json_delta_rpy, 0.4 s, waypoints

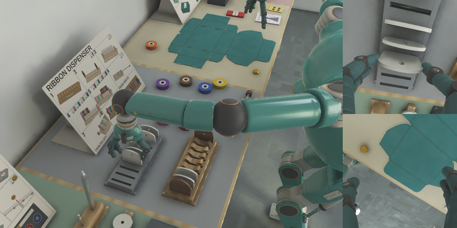R 380 -401 983, 0 0 -100, 57 -82 -1, 126, tips 0 -75 146, 12 74 147, -12 74 147. L 653 397 853, 2 -1 -100, -100 -8 -2, 72, tips 0 42 145, 12 -39 147, -12 -54 147. Base. Camera 284 1079 1750, 23 -69 -68, -95 -31 -1

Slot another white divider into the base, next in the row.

{"right": {"position": {"x": -0.3, "y": 0.2, "z": 0.0}, "rotation": {"roll": -0.1, "pitch": -0.1, "yaw": 0.1}, "middle": {"middle_x": 0.0, "middle_y": -0.1, "middle_z": 0.0}}, "left": {"position": {"x": -42.7, "y": -6.0, "z": 62.6}, "rotation": {"roll": 0.0, "pitch": 0.1, "yaw": 0.0}, "grip": 0.45, "thumb": {"thumb_x": 0.0, "thumb_y": -11.8, "thumb_z": -1.8}, "index": {"index_x": 0.0, "index_y": 19.4, "index_z": -3.2}, "middle": {"middle_x": 0.0, "middle_y": -0.3, "middle_z": 0.0}}}
